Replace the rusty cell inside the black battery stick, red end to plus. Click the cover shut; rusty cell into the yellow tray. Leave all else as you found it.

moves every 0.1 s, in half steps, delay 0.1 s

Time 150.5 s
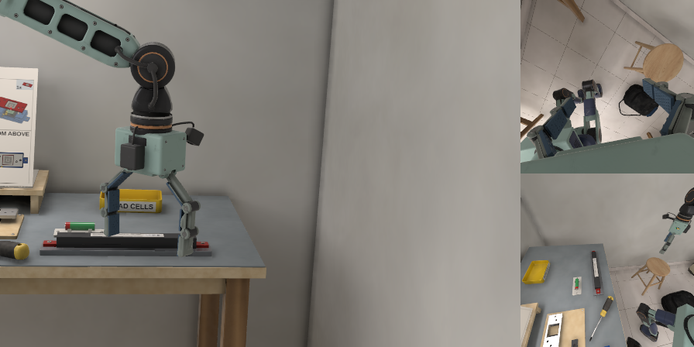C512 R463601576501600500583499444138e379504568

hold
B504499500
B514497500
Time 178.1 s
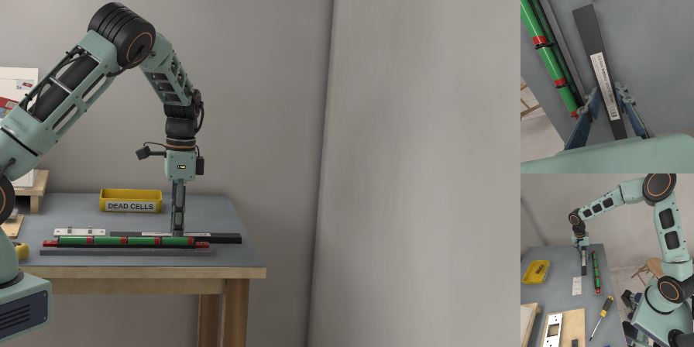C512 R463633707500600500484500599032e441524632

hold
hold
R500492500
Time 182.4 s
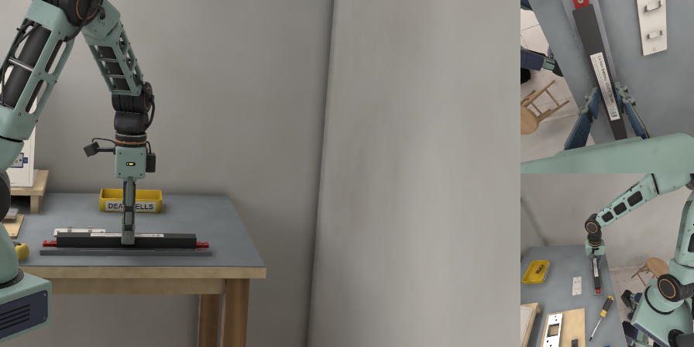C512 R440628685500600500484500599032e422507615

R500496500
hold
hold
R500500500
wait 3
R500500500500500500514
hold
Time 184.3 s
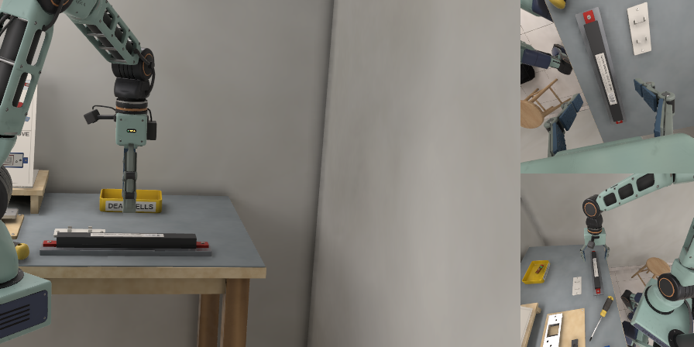C512 R440609684500600500484500599120e410503610

R499468501499500501500
R500486500
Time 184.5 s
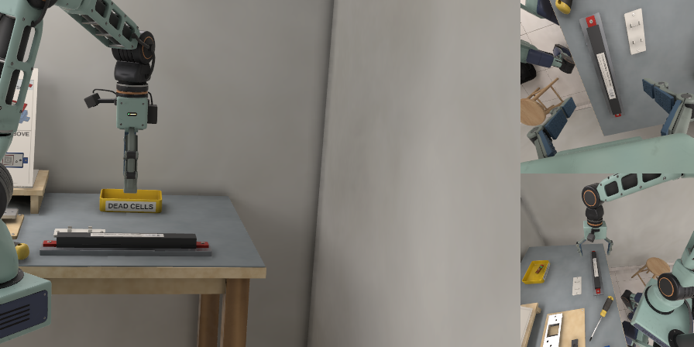C512 R440602684500600501484500599138e406502609

R500496500
hold
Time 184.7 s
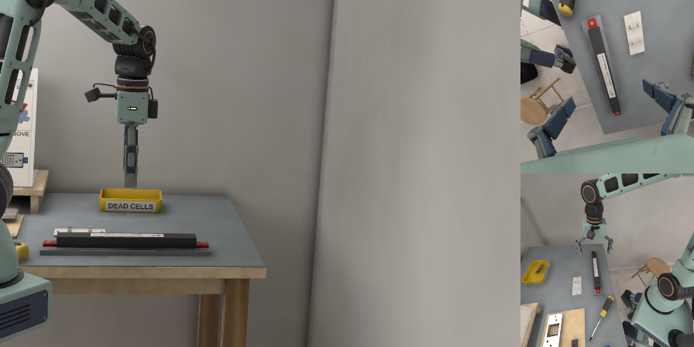C512 R440600684500600500484500599138e406502609

hold
hold
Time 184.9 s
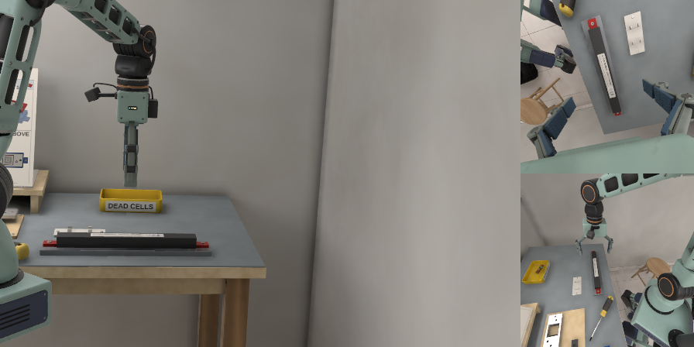C512 R440600684500600500484500599138e406502609

hold
hold
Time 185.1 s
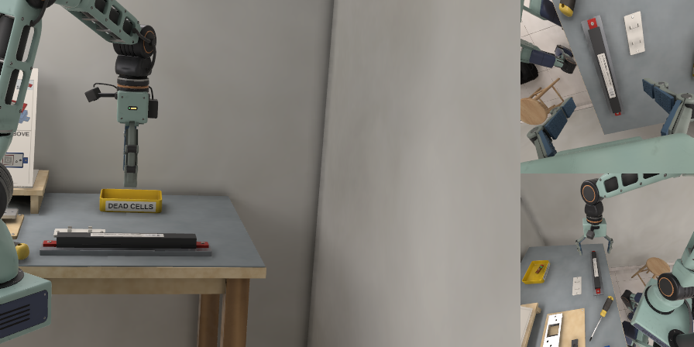C512 R440600684500600500484500599138e406502609

hold
hold
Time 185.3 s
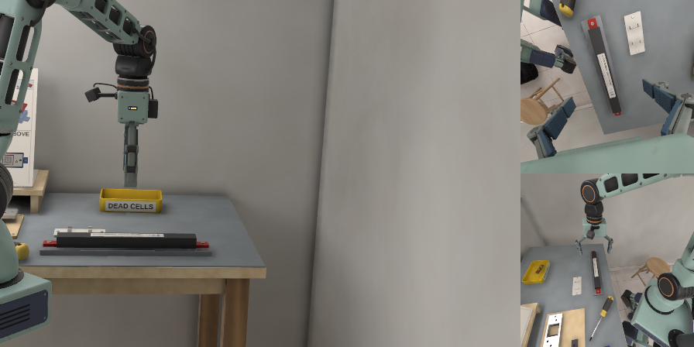C512 R440600684500600500484500599138e406502609

hold
hold
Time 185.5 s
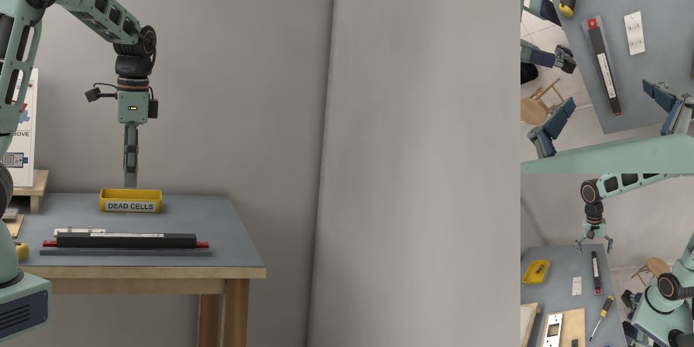C512 R440600684500600500484500599138e406502609

hold
hold
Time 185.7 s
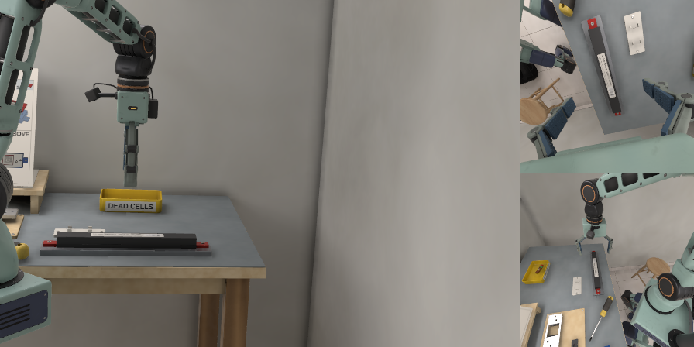C512 R440600684500600500484500599138e406502609

done
